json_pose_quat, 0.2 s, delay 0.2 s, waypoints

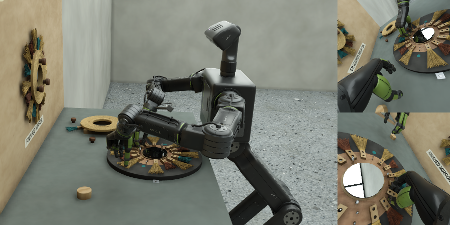R 368 -16 874, 0 1 -100, 70 71 1, 15, tips 15 31 124, 24 60 126, 6 61 125, -10 42 56, -22 42 51. L 430 278 942, 0 0 -100, -38 93 0, 60, tips 15 -9 125, 24 -84 126, 7 -84 125, -10 -41 66, -21 -39 59. Base. Camera 382 1677 1580, -7 -95 -31, -100 6 6
{"right": {"position": [0.368, -0.016, 0.874], "rotation": [0.001, -0.380, -0.925, -0.004], "gripper": 0.015, "thumb": [0.015, 0.031, 0.124], "index": [0.024, 0.060, 0.126], "middle": [0.006, 0.061, 0.125], "ring": [-0.010, 0.042, 0.056], "little": [-0.022, 0.042, 0.051]}, "left": {"position": [0.430, 0.278, 0.942], "rotation": [0.000, 0.192, -0.981, 0.002], "gripper": 0.060, "thumb": [0.015, -0.009, 0.125], "index": [0.024, -0.084, 0.126], "middle": [0.007, -0.084, 0.125], "ring": [-0.010, -0.041, 0.066], "little": [-0.021, -0.039, 0.059]}, "base": [0.000, 0.000, 0.000]}

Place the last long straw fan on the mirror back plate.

{"right": {"position": [0.368, -0.016, 0.876], "rotation": [0.000, -0.386, -0.923, 0.000], "gripper": 0.019, "thumb": [0.015, 0.030, 0.124], "index": [0.023, 0.063, 0.126], "middle": [0.006, 0.064, 0.125], "ring": [-0.010, 0.041, 0.057], "little": [-0.021, 0.041, 0.052]}, "left": {"position": [0.431, 0.276, 0.942], "rotation": [-0.001, 0.196, -0.981, -0.003], "gripper": 0.068, "thumb": [0.015, -0.005, 0.124], "index": [0.024, -0.089, 0.125], "middle": [0.006, -0.088, 0.125], "little": [-0.021, -0.039, 0.058]}, "base": [-0.001, 0.000, 0.000]}
